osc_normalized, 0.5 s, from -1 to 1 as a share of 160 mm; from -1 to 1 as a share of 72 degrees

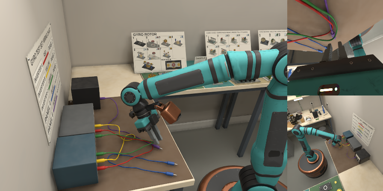R 534 -60 49, -48 31 -82, -54 -84 0, 20. Base. Camera 638 604 663, -4 -86 -51, -100 3 4

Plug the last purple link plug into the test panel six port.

[0.058, -0.037, -0.151, -0.003, -0.002, 0.000, 0.64, 0.000, 0.000, 0.000]
